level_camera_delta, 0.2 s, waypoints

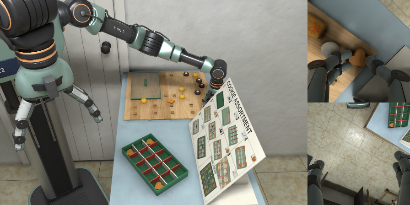R -182 362 375, 0 100 0, 83 0 56, 126, tips 0 -75 146, 12 74 147, -12 74 147. L 278 862 1004, 0 100 0, 56 0 -83, 24, tips 0 21 146, 12 -21 147, -12 -21 147. Base. Camera 1741, 0 63 78, 100 0 0

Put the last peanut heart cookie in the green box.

R500500500i500500500m500500500 L502475503500500500485t500496499i500503499m500503499 B500500500
